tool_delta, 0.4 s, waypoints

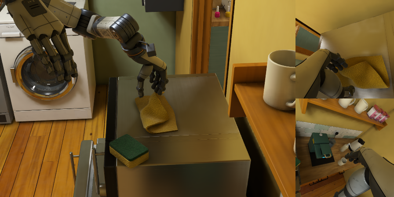R -199 373 751, 0 100 0, 74 0 -67, 96, tips 15 -12 123, 21 106 124, 4 106 125, -13 107 122, -28 104 102. L -3 611 1041, -14 99 -9, -81 -17 -57, 48, tips 15 -15 124, 21 -78 126, 4 -79 126, -13 -79 122, -28 -81 109. Camera 700, -1 52 85, 100 2 0

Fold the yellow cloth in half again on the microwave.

R500500500 L501513495514504478501t500500500m500500500r500500500l500501500
